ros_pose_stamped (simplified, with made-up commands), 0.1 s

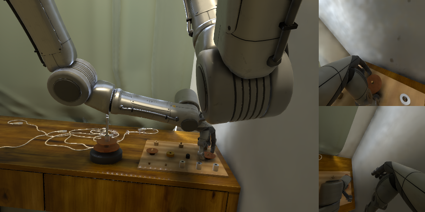R 562 13 370, 0 0 -100, 100 0 0, 104, tips 9 -10 133, 25 112 135, 7 113 135, -11 113 131. L 665 80 26, 4 -17 -98, -99 -13 -2, 42, tips 12 -11 130, 16 -90 132, 7 -47 80, -11 -43 71. Camera 26 -244 323, 72 67 -18, 68 -73 7
right_pose: {position: {x: 0.5621, y: 0.0130, z: 0.3698}, orientation: {x: -0.707, y: -0.707, z: 0.001, w: 0.000}}
right_gripper: {position: 0.1037}
right_thumb: {thumb_x: 0.0088, thumb_y: -0.0099, thumb_z: 0.1331}
right_index: {index_x: 0.0249, index_y: 0.1122, index_z: 0.1349}
right_middle: {middle_x: 0.0065, middle_y: 0.1127, middle_z: 0.1353}
right_ring: {ring_x: -0.0114, ring_y: 0.1131, ring_z: 0.1314}
left_pose: {position: {x: 0.6647, y: 0.0804, z: 0.0258}, orientation: {x: 0.747, y: -0.659, z: 0.073, w: 0.049}}
left_gripper: {position: 0.0417}
left_thumb: {thumb_x: 0.0125, thumb_y: -0.0110, thumb_z: 0.1298}
left_index: {index_x: 0.0163, index_y: -0.0904, index_z: 0.1315}
left_middle: {middle_x: 0.0071, middle_y: -0.0474, middle_z: 0.0805}
left_ring: {ring_x: -0.0107, ring_y: -0.0435, ring_z: 0.0712}

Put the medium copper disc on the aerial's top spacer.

right_pose: {position: {x: 0.5621, y: 0.0131, z: 0.3698}, orientation: {x: -0.707, y: -0.707, z: 0.001, w: 0.000}}
left_gripper: {position: 0.0346}
left_thumb: {thumb_x: 0.0135, thumb_y: -0.0162, thumb_z: 0.1247}
left_index: {index_x: 0.0163, index_y: -0.0856, index_z: 0.1266}
left_middle: {middle_x: 0.0071, middle_y: -0.0472, middle_z: 0.0800}
left_ring: {ring_x: -0.0107, ring_y: -0.0434, ring_z: 0.0712}
